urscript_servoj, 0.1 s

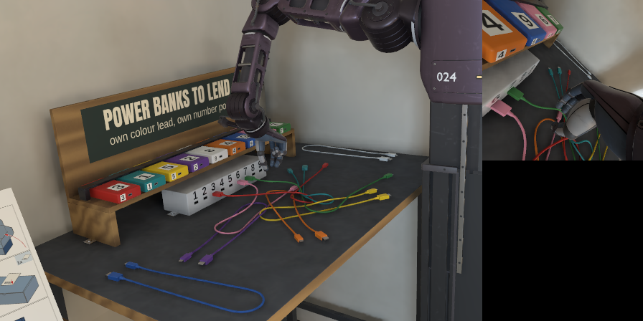R joints 37 109 -97 111 -89 68 5, 54 -489 919, -1 0 -100, -99 10 1, 23, tips 12 21 104, 20 57 105, 5 57 105, -8 34 55, -18 33 50. Torso joints 754. Base. Camera 1118 241 1322, -76 -59 -29, -59 80 -9
servoj([0.6443, 1.9110, -1.6911, 1.9357, -1.5555, 1.1807, 0.0854])
rq_move(183)
set_thumb([0.012, 0.021, 0.104])
set_index([0.020, 0.057, 0.105])
set_middle([0.005, 0.057, 0.105])
set_ring([-0.008, 0.034, 0.055])
set_little([-0.018, 0.033, 0.050])
set_torso([0.754])
set_base([0.000, 0.000, 0.0000])

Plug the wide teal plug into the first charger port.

servoj([0.6432, 1.9161, -1.7054, 1.9288, -1.5379, 1.1646, 0.0851])
rq_move(182)
set_index([0.021, 0.057, 0.105])
set_little([-0.018, 0.033, 0.049])
